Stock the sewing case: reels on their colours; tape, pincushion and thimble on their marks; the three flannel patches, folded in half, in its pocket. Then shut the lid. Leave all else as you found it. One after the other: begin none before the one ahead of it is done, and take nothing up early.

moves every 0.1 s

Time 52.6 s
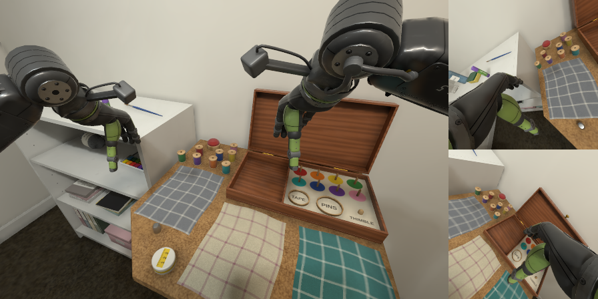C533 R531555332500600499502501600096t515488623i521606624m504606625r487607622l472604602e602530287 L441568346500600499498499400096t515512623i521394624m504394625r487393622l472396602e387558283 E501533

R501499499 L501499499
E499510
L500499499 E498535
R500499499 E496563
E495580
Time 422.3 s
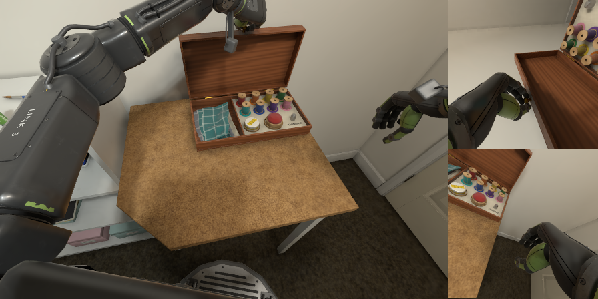C552 R596588328500600500506500600030t515524625i521569625m504569625r488570622l472571609e634548238 L516561410484560579402500480006t515466624i522442626m504449624r487450622l473449609e445544320 E509552

L502497484501500500500t503481494i498514495m500502500
L502498484
L503498484t503481493i498517493m500503499r500502500l500501500
L503498484
L503499484501500500500
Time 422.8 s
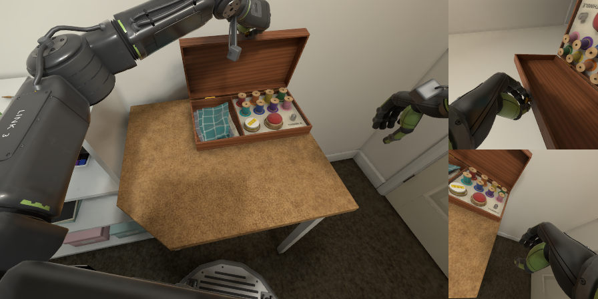C552 R596588328500600500506500600030t515524625i521569625m504569625r488570622l472571609e634548238 L518561402483559579402500479005t515465624i522441626m504451624r487452622l473449609e441544319 E509552

L503499484
L502499484m500501500
L502499486i498516494
L502498490501500499500
L501497494
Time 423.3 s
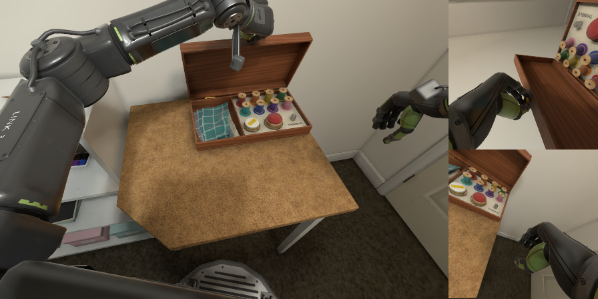C552 R596588328500600500506500600030t515524625i521569625m504569625r488570622l472571609e634548237 L519562396483558580402500479004t515465624i522441626m504451624r487452622l473450609e438545319 E509552

hold
Lm500500501
hold
L500497497500501500500
L500498495
L501499492501501500500
L502501489502501500500
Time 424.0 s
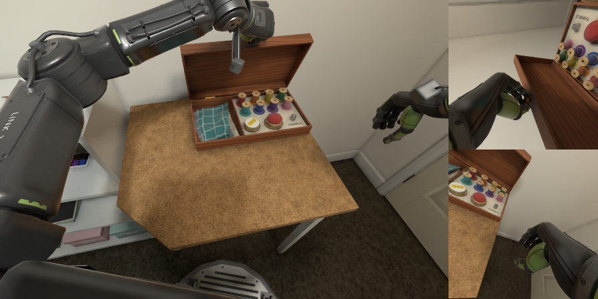C552 R596588328500600500506500600030t515524625i521569625m504569625r488570622l472571609e634548237 L519563394483557581402500480004t515465624i522441626m504451625r487452622l473450609e437546319 E509552

L502502486e495499499
L502504485502500500500i498518493
L502504485502500500500
L502505485502500500500
L502505485502500500500t504482494i499517494
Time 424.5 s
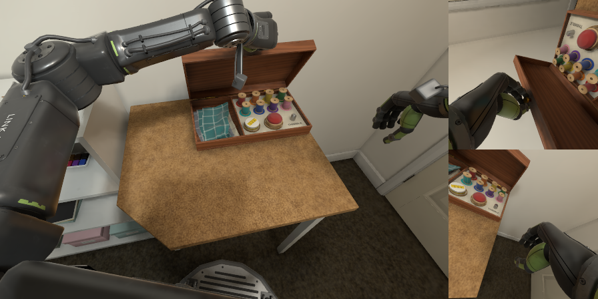C552 R596588328500600500506500600030t515524625i521569625m504569625r488570622l472571609e634548238 L520565387483553583402500480004t514464624i521441626m504451625r487452622l473450609e434547319 E509552

L502505485i499519492
L502506486501500500500t502481493i499514494m500503497
L502506487502500500500
L502506486502500501500
L502506486502501501500t503481493i497515495m501501500
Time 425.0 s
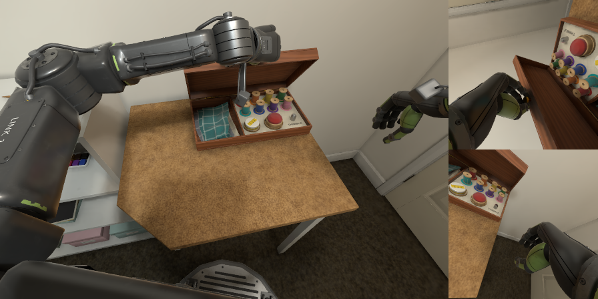C552 R596588328500600500506500600030t515524625i521569625m504569625r488570622l472571609e634548238 L522569380482550585402500480003t514464624i523440626m504452623r487452622l473450609e433549319 E509552

L502507486502501500500
L502507487502500500500
L502507488t504482493i498518493
L502506490501500500500
L501504492
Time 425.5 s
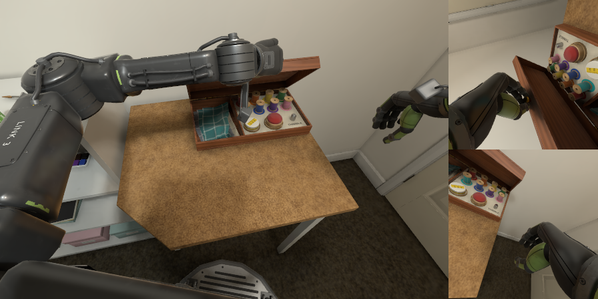C552 R596588328500600500506500600030t515524625i521569625m504569625r488570622l472571609e634548238 L523573374482547586402500480003t514464624i521439627m505452623r487452622l473450609e433552319 E509552

L500502495i499516494m500499500
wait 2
Li499518493m500500501
L500499499
L501501497501500500500
L501503494
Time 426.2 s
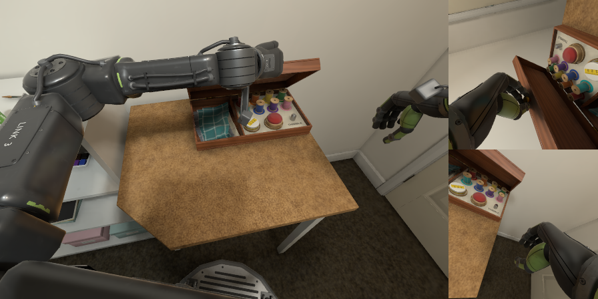C552 R596588328500600500506500600030t515524625i521569625m504569625r488570622l472571609e634548238 L523574373482547587402500480003t515463623i523440627m505452624r487452622l473450609e433553319 E509552

L501507491
L501509489501501500500
L501511488
L501512489501500500500
L501512489
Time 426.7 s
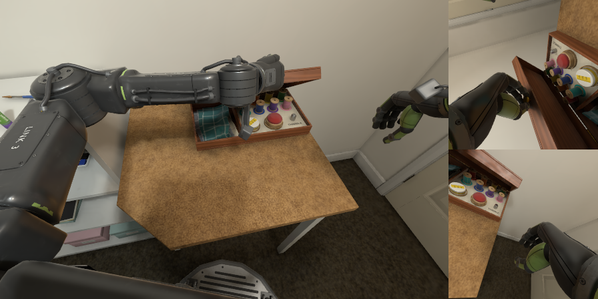C552 R596588328500600500506500600030t515524625i521569625m504569625r488570622l472571609e634548238 L524579368482545588402500480003t514463623i523439627m505452624r487452622l473450609e433557319 E509552

L501512490501500500500
L501513490e502505500
L501513490501500501500
L501513491t505483494i497518493m500499500
L501514491501501500500
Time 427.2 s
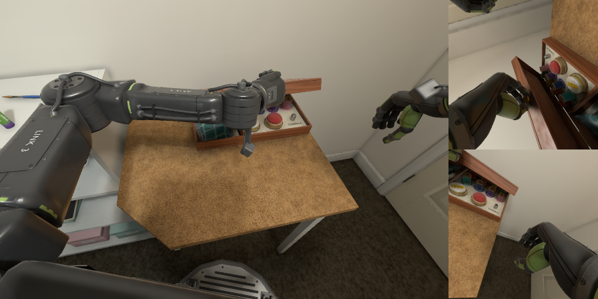C552 R596588328500600500506500600030t515524625i521569625m504569625r488570622l472571609e634548238 L525585363482543589402500480002t514463623i523439627m505452624r487452622l473450609e434561319 E509552

L501514492
L501514492501500500500
L501514493
L501514493t506482494i497519493m500498502
L500514493501500500500
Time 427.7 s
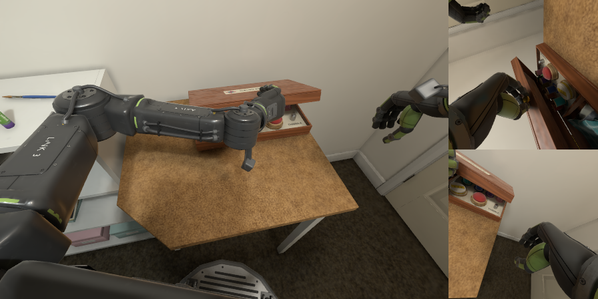C552 R596588328500600500506500600030t515524625i521569625m504569625r488570622l472571609e634548238 L526592359482541589402501480003t514463623i523439627m505452623r487452622l473450609e435566319 E509552

L500514494
L501514494501500501500t506485495i497518494
L500513494t505488496i498514495
L499511495501500500500i498514495
L499508497m499498501
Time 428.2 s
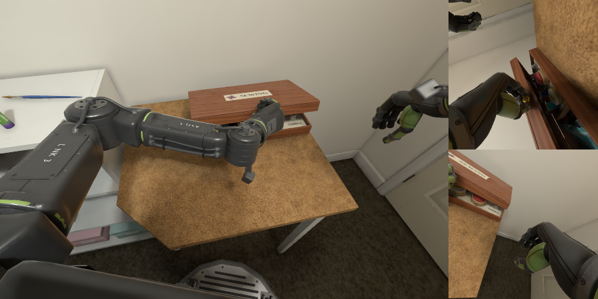C552 R596588328500600500506500600030t515524625i521569625m504569625r488570622l472571609e634548238 L526600356482539590402500480004t515464624i522440627m505451625r487452622l473450609e436572318 E509552

L499504498
Lt505485495i499515495
Lt505483494i499516494m500498501
Lt505481493i498517494m500499501
Lt504486496i498514495m500497502
Lt504487495
Lt505484494i499516494m500498502
L498500499t504486495i499515495m500497502
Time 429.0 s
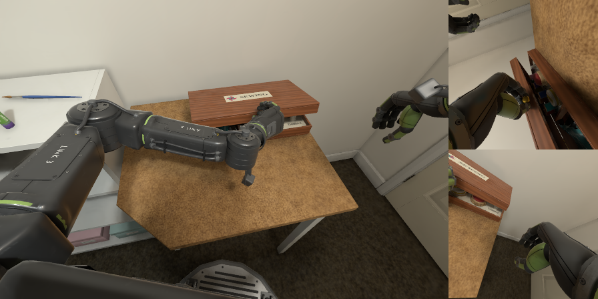C552 R595588328500600500506500600030t515524625i521569625m504569625r488570622l472571609e634548238 L526602355482539590402500480004t515464624i521440627m504451624r487452622l473450609e437573318 E509552

L498502499
L499504498t504485495i499516494
L499505498500499500500t504483494i498517494m500498502e503501500
L499505498t504485495i498516494m500497502e502501500
L498505498e501501500
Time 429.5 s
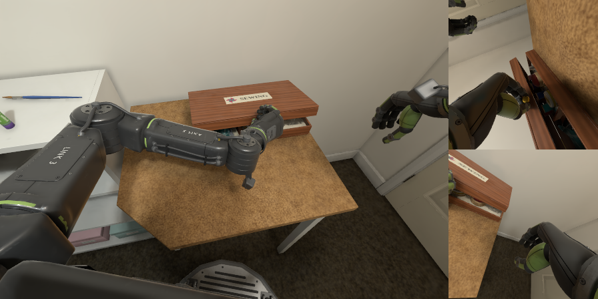C552 R595588328500600500506500600030t515524625i521569625m504569625r488570622l472571609e634548238 L527604354481538590402500480004t515464624i521440627m504451624r487452622l473450609e437574317 E509552

L498505498t504483494e500503499
L498504499t504482493i499517493
L498504499t504481493i499518493
L498506499
L499505499
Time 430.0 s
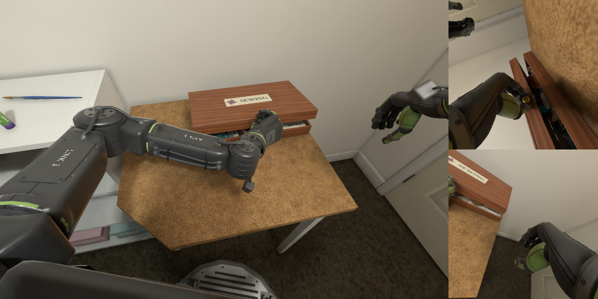C552 R595588328500600500506500600030t515524625i521569625m504569625r488570622l472571609e633548239 L527608354481538591402500480003t515464624i520440627m504452623r487452622l473450609e438576317 E509552

L499499500500500500500
hold
L498497500
Lm499495504
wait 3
L498499500
L498500500500500499500
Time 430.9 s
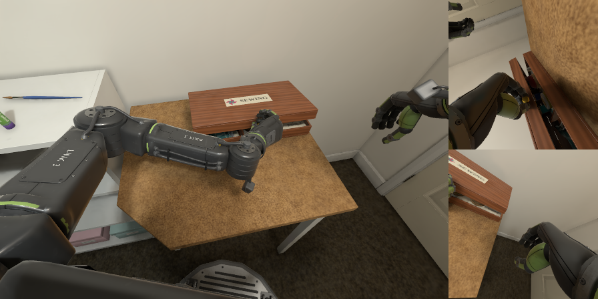C552 R595588328500600500506500600030t515524625i521569625m504569625r488570622l472571609e634548238 L527607354481538591402500480003t514464624i520440627m504452623r487452622l473450609e438576317 E509552

L499501499
L499503498499500499500
L499503498
L500503498
L500503498
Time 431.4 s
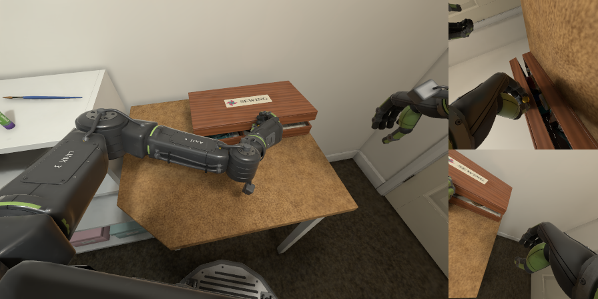C552 R595588328500600500506500600030t515524625i521569625m504569625r488570622l472571609e634548238 L527609353481537591402500479003t514464624i520440627m504452623r487452622l473450609e438577316 E509552

L500503498t505480492m500494504
L500503498
L500503498
L499503498
L499503498
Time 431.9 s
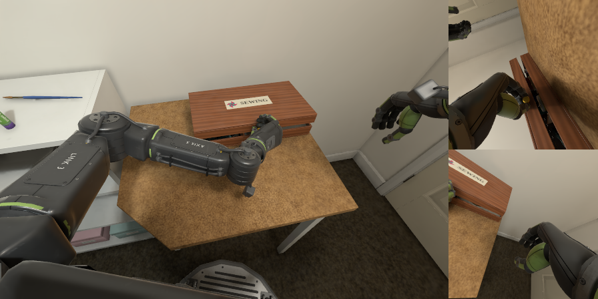C552 R596588328500600500506500600030t515524625i521569625m504569625r488570622l472571609e634548238 L527611353481537591402500479004t515464624i520440627m504452623r487452622l473450609e439579316 E509552

L499503499t504480492
L500503499t503485495i500515495m499494504
L499503499
L499503499
L499503499
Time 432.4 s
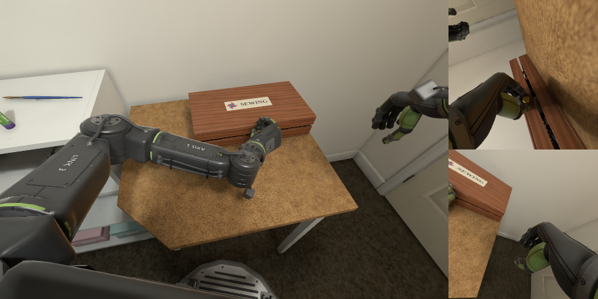C552 R596588328500600500506500600030t515524625i521569625m504569625r488570622l472571609e634548238 L527613352481538591402501480004t514465624i521440627m504453623r487452622l473450609e439580315 E509552

L499503499
L499503499
hold
L499500500
hold
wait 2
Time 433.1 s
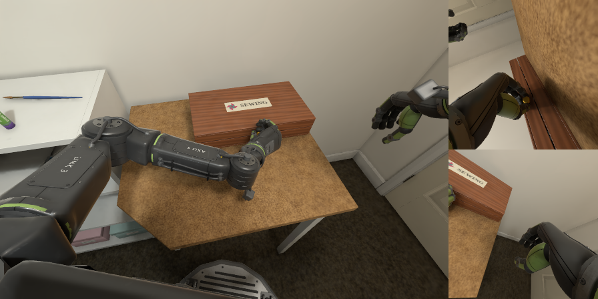C552 R596588328500600500506500600030t515524625i521569625m504569625r488570622l472571609e634548238 L527615352481538591402501479004t514465624i521440627m504453623r487452622l473450609e439581315 E509552

L499500500
hold
L499501500t504482493i499515494
Lt504480492i499516494
L499501500t505478491i499518493
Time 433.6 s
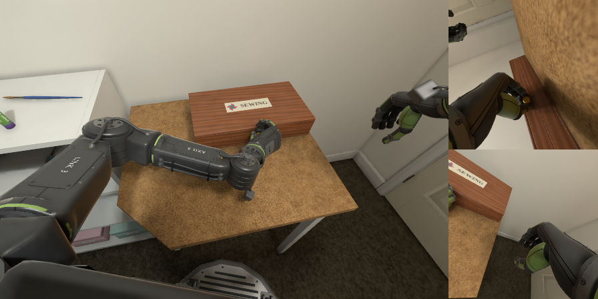C552 R596588329500600500506500600030t515524625i521569625m504569625r488570622l472571609e634548239 L527616352481537591402501479004t514465624i521441627m504453622r487452622l473450609e439582315 E509552

Lt504480492i499516494
L499501499t505478491i499517493m499492505
L499502499
L499502500i500518493
L499499499500500500500
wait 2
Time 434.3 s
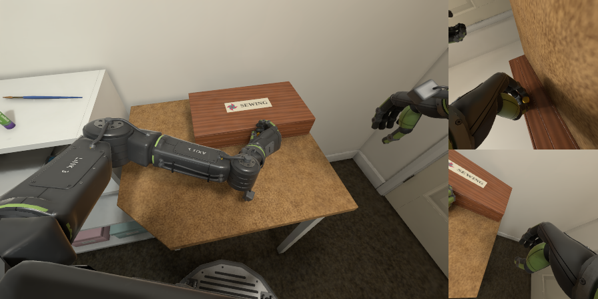C552 R596588329500600500506500600030t515524625i521569625m504569625r488570622l472571609e634548238 L527616352481537591402500479003t514465624i521440627m504453622r487452622l473450609e439582315 E509552

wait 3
Lt504484495i499513496m500495504
L499499500499501500500t501495499i500504499m500499501
Lt500501500i500499500m500499500r500499500l500499500
L499499500499500499500t500503499i500497499m500496500r500496500l500496500
Lt500505500i500495500m500492501r500493500l500493500
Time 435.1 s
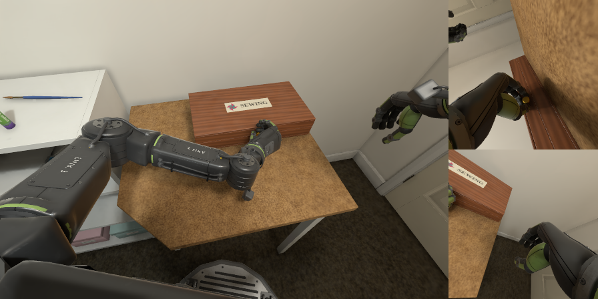C552 R596588328500600500506500600030t515524625i521569625m504569625r488570622l472571609e634548238 L527616352482537591402501480005t513466624i522439627m504453622r487452622l473449609e439582315 E509552

Lt501518500i499487498m499479502r499474500l500478500
L499499499t502521500i499485499m500470503r500477500l500479500
Lt501515500i499490499m500472502l500487500
Lt501502500i500497500m500477501r501493500l500492499
Lt500496501m500484501r500497500
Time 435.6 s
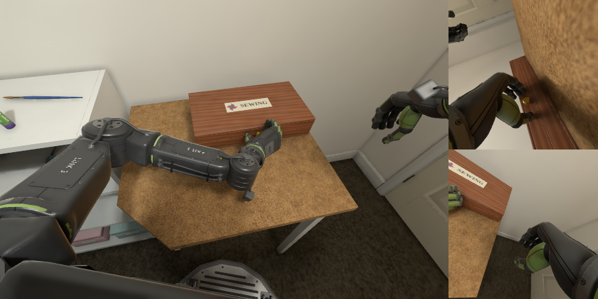C552 R596588329500600500506500600030t515524625i521569625m504569625r488570622l472571609e634548239 L528616352482538591402501480048t515487624i521424625m504424623r487426622l472427610e439582315 E509552

Lm500491501
Lm500496502
Lt500499500
Lm500500502
Lm499502502
L498498501t500509500i500491500m499494501r500491500l501494501
L499497497500499501500m499493501
